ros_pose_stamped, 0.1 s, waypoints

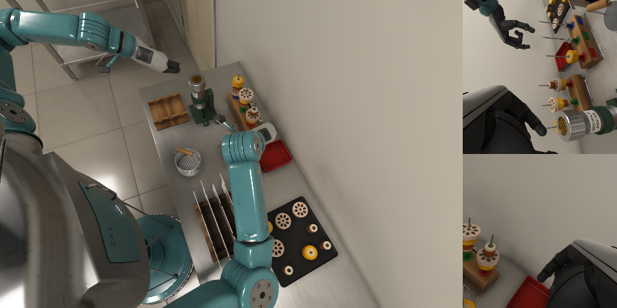R 572 17 218, 2 31 -95, 100 -5 0, 36, tips 15 11 124, 15 82 125, 6 44 74. L 474 350 272, 59 32 -74, -50 87 -2, 14, tips 15 -26 125, 16 -67 126, 6 -44 74. Base. Camera 317 -204 822, 26 32 -91, 84 -53 5
right_pose: {position: {x: 0.5722, y: 0.0174, z: 0.2185}, orientation: {x: -0.714, y: -0.682, z: -0.114, w: 0.107}}
right_gripper: {position: 0.0363}
right_thumb: {thumb_x: 0.0148, thumb_y: 0.0115, thumb_z: 0.1244}
right_index: {index_x: 0.0148, index_y: 0.0821, index_z: 0.1253}
right_middle: {middle_x: 0.0060, middle_y: 0.0436, middle_z: 0.0740}
left_pose: {position: {x: 0.4743, y: 0.3495, z: 0.2715}, orientation: {x: -0.243, y: 0.902, z: 0.085, w: 0.347}}
left_gripper: {position: 0.0141}
left_thumb: {thumb_x: 0.0154, thumb_y: -0.0263, thumb_z: 0.1247}
left_index: {index_x: 0.0158, index_y: -0.0672, index_z: 0.1257}
left_middle: {middle_x: 0.0064, middle_y: -0.0435, middle_z: 0.0740}
base: {forward: 0.0000, left: 0.0000, turn_left: 0.000}

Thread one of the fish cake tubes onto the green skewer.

right_pose: {position: {x: 0.5832, y: -0.0567, z: 0.2084}, orientation: {x: -0.716, y: -0.681, z: -0.113, w: 0.107}}
right_gripper: {position: 0.0361}
right_thumb: {thumb_x: 0.0144, thumb_y: 0.0123, thumb_z: 0.1244}
right_index: {index_x: 0.0148, index_y: 0.0823, index_z: 0.1254}
right_middle: {middle_x: 0.0060, middle_y: 0.0436, middle_z: 0.0741}
left_pose: {position: {x: 0.4749, y: 0.3486, z: 0.2722}, orientation: {x: -0.240, y: 0.902, z: 0.093, w: 0.347}}
left_gripper: {position: 0.0144}
left_thumb: {thumb_x: 0.0155, thumb_y: -0.0261, thumb_z: 0.1247}
left_index: {index_x: 0.0156, index_y: -0.0669, index_z: 0.1256}
left_middle: {middle_x: 0.0062, middle_y: -0.0437, middle_z: 0.0743}
base: {forward: 0.0004, left: -0.0004, turn_left: 0.000}
